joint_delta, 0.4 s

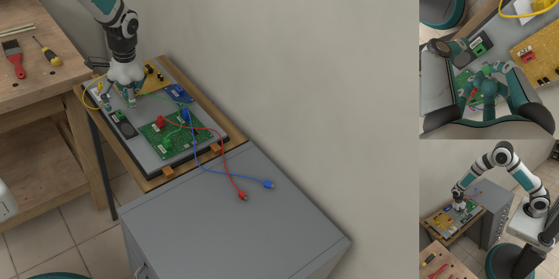R joints -16 43 101 0 36 26, 577 149 88, -1 0 -100, 98 -17 -1, 55, tips 0 -66 147, 11 -1 145, -9 -15 110, 14 -19 86, -19 -1 149. Torso joints 811. Base. Camera 124 -575 853, 50 44 -74, 71 -70 6

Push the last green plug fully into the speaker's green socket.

R498507498501493500502t500500500i487500493m496497489r499501507l515502493 B500500500
